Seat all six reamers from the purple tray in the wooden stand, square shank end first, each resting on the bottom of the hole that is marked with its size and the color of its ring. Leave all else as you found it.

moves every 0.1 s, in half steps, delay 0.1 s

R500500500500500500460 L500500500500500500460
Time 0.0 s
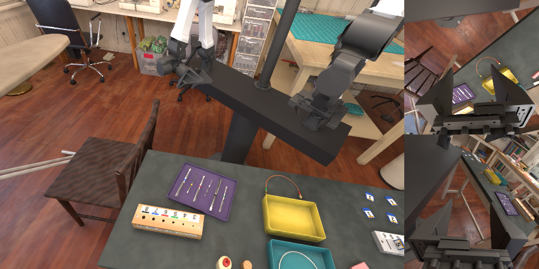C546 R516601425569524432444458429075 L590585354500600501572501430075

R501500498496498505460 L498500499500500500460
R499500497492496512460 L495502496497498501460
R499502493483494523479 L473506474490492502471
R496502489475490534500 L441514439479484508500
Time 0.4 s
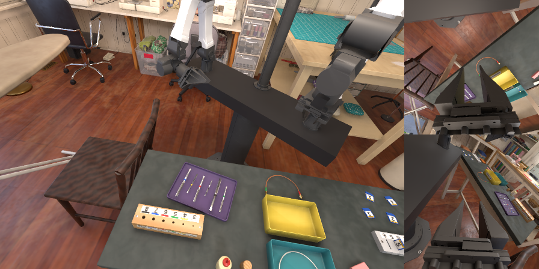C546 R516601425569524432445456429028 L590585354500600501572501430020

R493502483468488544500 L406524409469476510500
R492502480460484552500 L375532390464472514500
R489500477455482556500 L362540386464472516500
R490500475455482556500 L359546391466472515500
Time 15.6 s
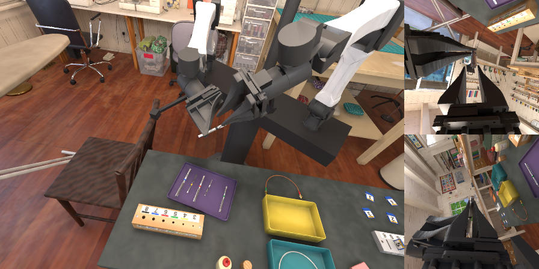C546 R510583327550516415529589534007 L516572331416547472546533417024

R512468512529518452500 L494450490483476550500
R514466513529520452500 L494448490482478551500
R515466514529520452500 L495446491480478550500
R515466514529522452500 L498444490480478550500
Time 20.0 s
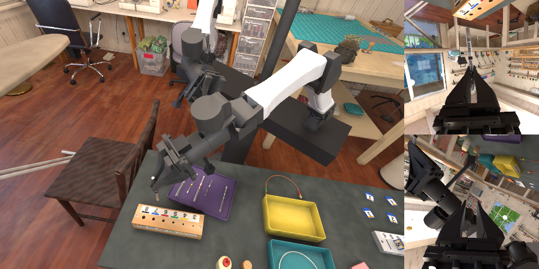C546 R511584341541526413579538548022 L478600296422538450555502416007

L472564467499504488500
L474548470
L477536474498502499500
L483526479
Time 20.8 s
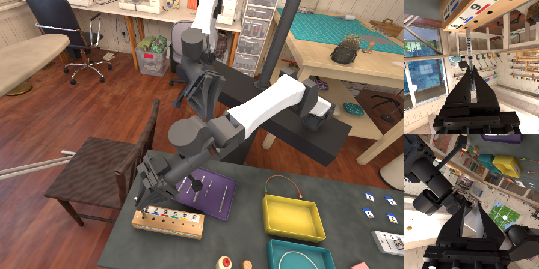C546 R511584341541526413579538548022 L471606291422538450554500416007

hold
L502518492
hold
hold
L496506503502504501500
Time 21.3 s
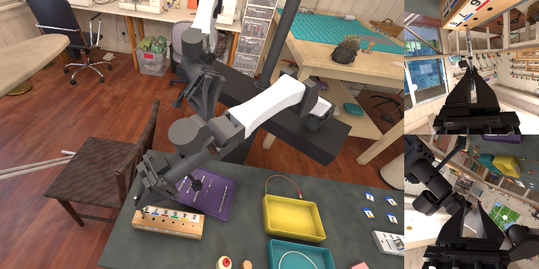C546 R510584341541526413579538548022 L471605291422538450554500416007

L492496512503508504500
L493494510501506503500
L495494506
hold
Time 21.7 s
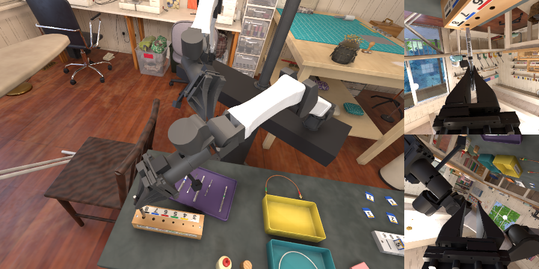C546 R510584341541526413579538548022 L470605292421538452552501415007

L498494499499500502500
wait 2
L495480497497500507500
L491476496492500512500
L493512497495500506500
L496552498500500500500
L498556499502500496500
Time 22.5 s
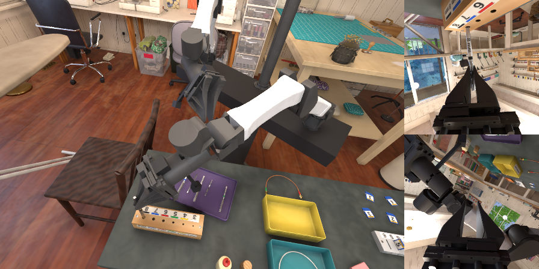C546 R510584341541526413579538548022 L470607292420536452552501415007

L500558500
L502560501501500494500
L503554499
L502524496497502496500
L502494496495502502500
L501488498
L503490499496500503500
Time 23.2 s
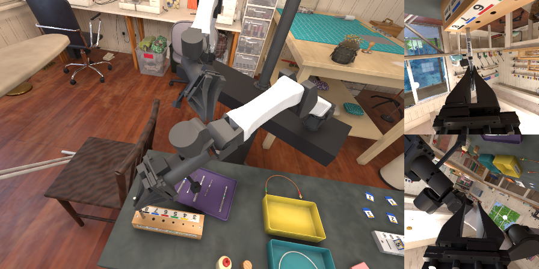C546 R510584341541526413579538548022 L470607292420536451552500415007

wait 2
L503488499
L502486501
L504486502
L504488502
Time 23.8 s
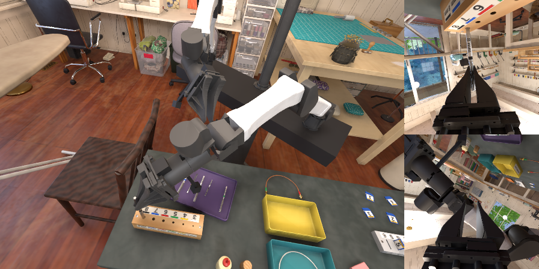C546 R510584341541526413579538548022 L470607292420535451552500415007

L505488503498500499500
L505490503
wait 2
L504520502503500495500
L502546501504500491500
L502552501
L502552501
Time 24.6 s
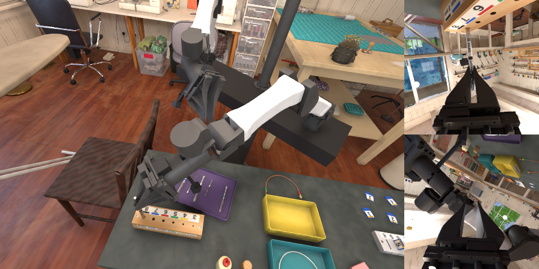C546 R510584341541526413579538548022 L470607292420536452552500415007

hold
L500536500
hold
hold
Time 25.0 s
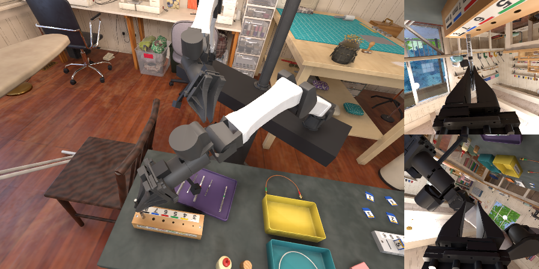C546 R510584341541526413579538548022 L470610292420537452552500415007

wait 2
L500518500501500498500
L499508497499498502500
L498474495493496514500
L497444492490494526500
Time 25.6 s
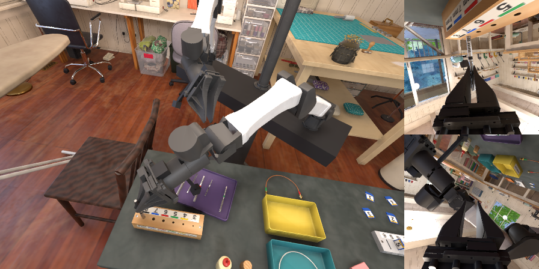C546 R510584341541526413579538548022 L470610292421537452552500415007

L500452496
L500466500491496518500
L503504504497498507500
L505546503501500498500
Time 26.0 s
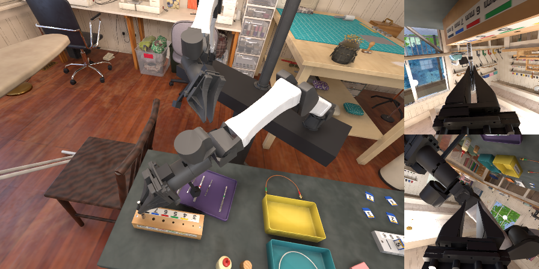C546 R510584341541526413579538548022 L470613292419532450553501415007

L507556503504500495500
L505558503
L507558503505500494500
L507560503
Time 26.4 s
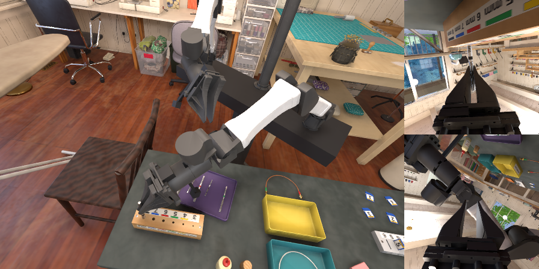C546 R510584341541526413579538548022 L471614292419531450553501415007

hold
hold
L500500500500500500500
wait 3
L500502500500500500510
L500502500500500500509
hold
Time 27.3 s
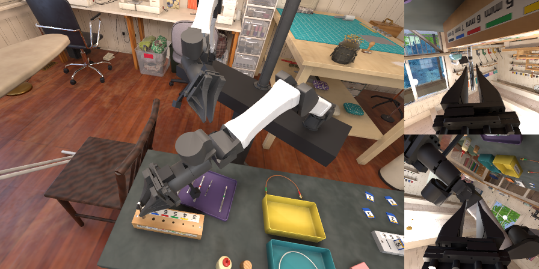C546 R510584341541526413579538548022 L471614292419531450553501415016

hold
R498476508494498499506 L502512501501500498500
R499478517501500494500 L507534503504500495500
R499482530508500484500 L517536510507496494500
R499484548517502473500 L538500523512490499500
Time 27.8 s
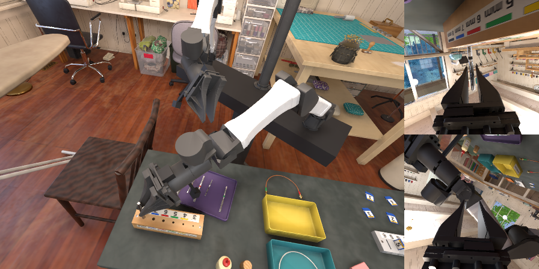C546 R511584342541527413579537548028 L471614292419531450553501415016

R499486568527504462500 L557478538519484498500
R495484586533508454500 L568468552525478494500
R493480599536510448500 L556446555525472494500
R493476607537512446500 L543464558530468488500
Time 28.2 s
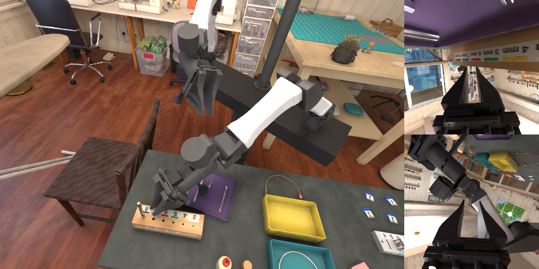C546 R509583349542529414585521549028 L480620297425542449558506419016

R493474607535514446500 L537508562536466480503
R493474603535514446500 L546570566540464466500
R493472590532514447500 L556602564542464458500
R490464568530516446500 L559590557539460459500
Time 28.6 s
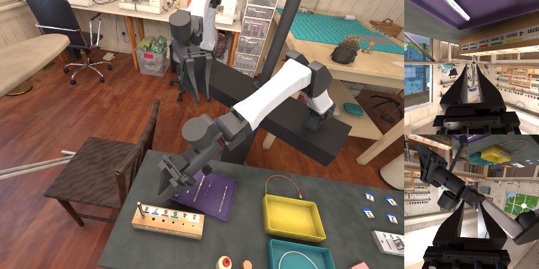C546 R506579362543531415590496543028 L483619305435554447568512428019

R488466549530516446500 L560576555535458459500
R486486533533516445500 L567566559531454457500
R486502520536516444500 L572552563527454457500
R484500501535516446500 L573538566522454458500
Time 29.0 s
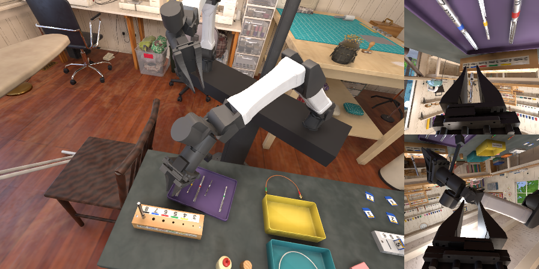C546 R503577368542532415589470534028 L489625312453570446581511442019

R479500483534516447500 L569528564517456459500
R475508468535516446500 L563518559512460466500
R472512462535516446500 L550512548507468472500
R466516460535518446500 L529510536504478482500
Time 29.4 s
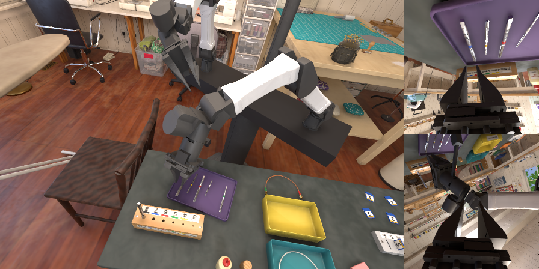C546 R499576365543533416583449522028 L494625320472579445591503458019

R464518459534516447500 L508508521500488491500
R464518459529516454500 L498510510500494496500
R465518461523512462500
R473516469515508474500
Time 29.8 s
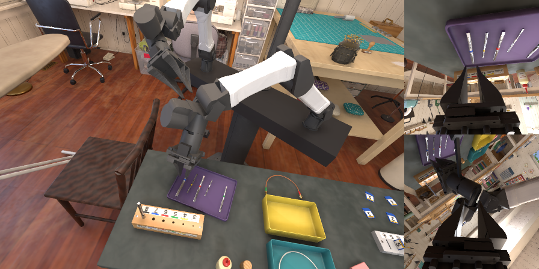C546 R494577358543534416572431509028 L496624324477580445593501463019

R478514476
R486510487505502489500
hold
hold
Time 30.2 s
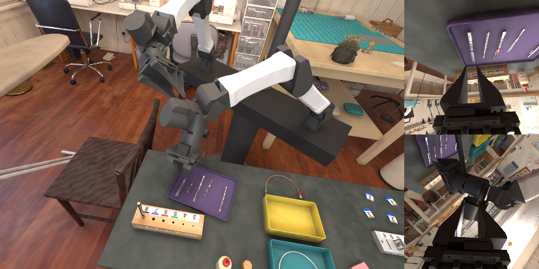C546 R491578354543534416567426504028 L496624324478580445593500463019

L505540494502500496500
L507562486502502496500
L507574481
L506584483504502495500
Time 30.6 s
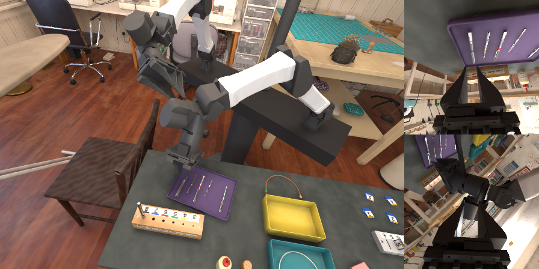C546 R491578355543534416567426504028 L495626323477580444593501463019

L504578482
L500562482504500497500
L493540483502502501500
L485520484498502504500
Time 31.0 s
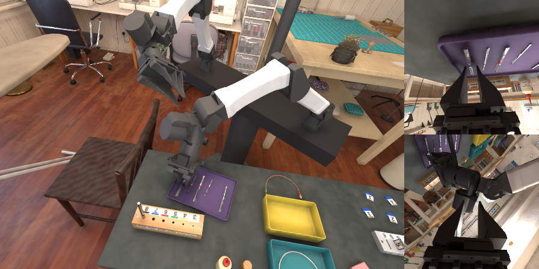C546 R491578355543534416567426504028 L496633321479581445593500463019

L487512490
L494504495499500502500
L497502496
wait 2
L497502496499500502481
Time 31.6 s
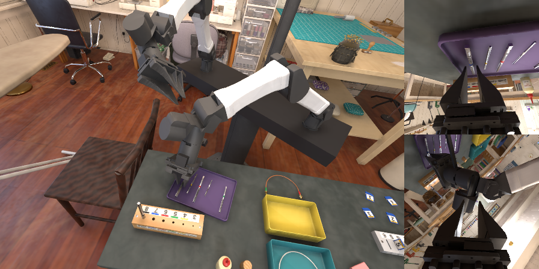C546 R491578355543534416567426504028 L495632321478580445593500463019

hold
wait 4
L506472512500500500500
L509442524
L508410521500500509500
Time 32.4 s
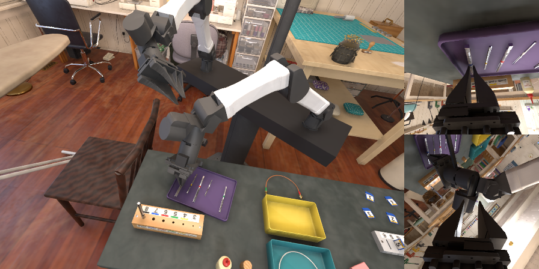C546 R491578355543534416567426504028 L495632321477580445593500462006

L504378511501502521500
L490340493496504536500
L479316474493508552500
L480304464487508560500
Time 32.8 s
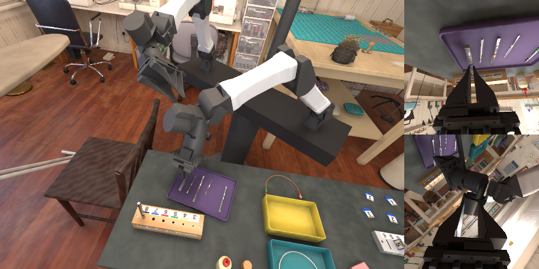C546 R491578355543534416567426504028 L498621323474580446592504462006

L491304458485506564500
L492312479484502566500
L483320512483500567500
L467336551485500564500
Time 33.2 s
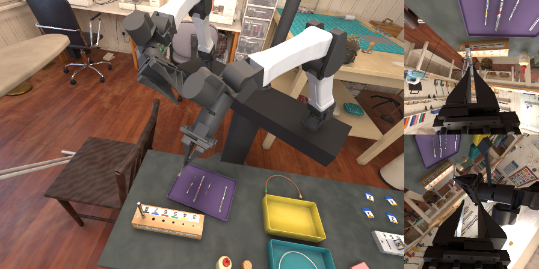C546 R491578355543534416567426504028 L498597318454567442588526460006

L456354574488498563500
L448376595491500556500
L453402599496502547500
L468430582497504534500
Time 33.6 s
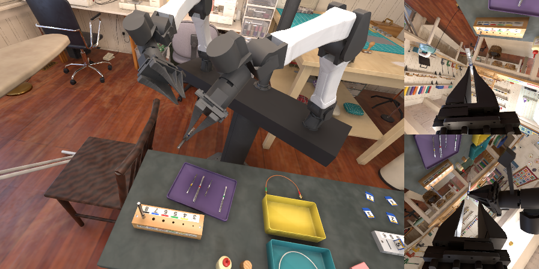C546 R491578354543534416567426504028 L494579329439551440579544457006

L485450555499502521500
L497466530
L503474512498498508500
hold
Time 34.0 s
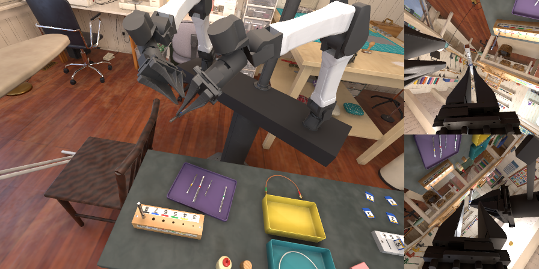C546 R491578354543534416567426504028 L491576339433547442574550455006

hold
hold
R508514475501502498500
R518520453500504500500
R525528443
